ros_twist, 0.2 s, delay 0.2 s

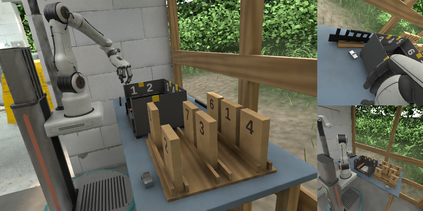R 370 268 211, -7 8 -99, 67 -74 -11, 26, tips 21 43 177, 34 90 178, 9 90 178, -14 57 94, -31 56 85. Base. Camera 272 -1166 475, 21 92 -32, 96 -26 -11

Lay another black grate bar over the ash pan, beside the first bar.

twist: {linear: {x: -0.061, y: 0.220, z: -0.159}, angular: {x: -0.10, y: -0.12, z: 0.94}}
gripper: {position: 0.025}
thumb: {thumb_x: 0.000, thumb_y: 0.000, thumb_z: 0.000}
index: {index_x: 0.000, index_y: 0.000, index_z: 0.000}
middle: {middle_x: 0.000, middle_y: 0.000, middle_z: 0.000}
ring: {ring_x: 0.000, ring_y: 0.000, ring_z: 0.000}
little: {little_x: 0.000, little_y: 0.000, little_z: 0.000}
cmd_vel: {linear: {x: 0.000, y: 0.000}, angular: {z: 0.00}}
